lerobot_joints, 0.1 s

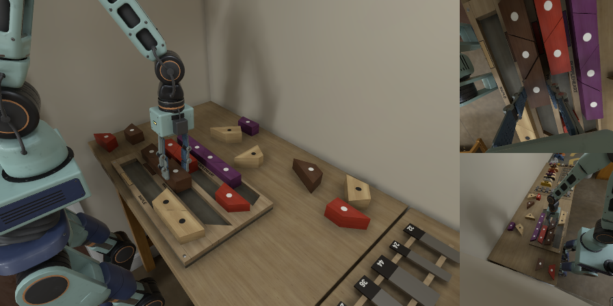R joints 10 18 -13 134 2 35 -114, 317 -127 73, -11 -1 -99, 99 0 -11, 49. Torso joints 382. Base. Camera 75 -695 537, 50 65 -57, 78 -62 -3
{"j1.pos": 9.9, "j2.pos": 17.7, "j3.pos": -12.8, "j4.pos": 133.5, "j5.pos": 2.1, "j6.pos": 34.7, "j7.pos": -113.9, "grip.pos": 35, "t1.pos": 382.1, "forward.pos": 0.0, "left.pos": 0.0, "turn_left.pos": 0.0}

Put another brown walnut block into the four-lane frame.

{"j1.pos": 10.1, "j2.pos": 17.6, "j3.pos": -13.3, "j4.pos": 135.3, "j5.pos": 4.9, "j6.pos": 31.3, "j7.pos": -117.2, "grip.pos": 29, "t1.pos": 382.4, "forward.pos": -0.2, "left.pos": 0.1, "turn_left.pos": 0.0}
